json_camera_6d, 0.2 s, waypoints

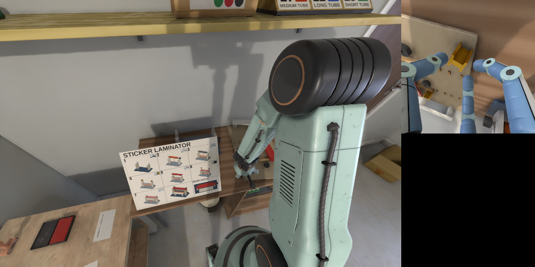R 229 200 720, 24 43 87, -94 -13 32, 34, tips 0 -41 147, 15 8 147, -15 9 146. Base. Camera 715, 0 -69 -72
{"arm": {"position": [0.229, 0.200, 0.720], "rotation": [-0.245, 0.896, -0.370, -0.940, -0.126, 0.318], "gripper": 0.034, "thumb": [0.000, -0.041, 0.147], "index": [0.015, 0.008, 0.147], "middle": [-0.015, 0.009, 0.146]}, "base": [0.000, 0.000, 0.000]}

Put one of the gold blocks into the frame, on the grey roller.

{"arm": {"position": [0.233, 0.205, 0.733], "rotation": [-0.245, 0.897, -0.369, -0.940, -0.126, 0.317], "gripper": 0.034, "thumb": [0.000, -0.041, 0.147], "index": [0.014, 0.008, 0.146], "middle": [-0.015, 0.009, 0.146]}, "base": [0.000, 0.000, 0.000]}
